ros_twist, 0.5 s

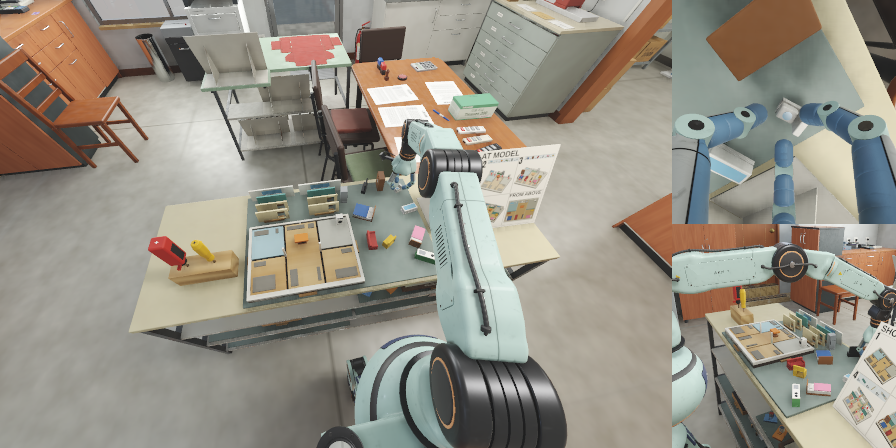R 668 -171 57, 0 0 -100, 38 -92 0, 33, tips 0 -25 146, 21 12 146, -21 12 146. Base. Camera 39 198 774, 55 -9 -83, -17 -99 0

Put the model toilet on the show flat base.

twist: {linear: {x: 0.001, y: 0.001, z: -0.042}, angular: {x: 0.00, y: 0.00, z: 0.01}}
gripper: {position: 0.029}
thumb: {thumb_x: 0.000, thumb_y: 0.001, thumb_z: 0.002}
index: {index_x: 0.003, index_y: 0.004, index_z: 0.004}
middle: {middle_x: -0.004, middle_y: 0.002, middle_z: 0.004}
cmd_vel: {linear: {x: 0.000, y: 0.000}, angular: {z: 0.000}}
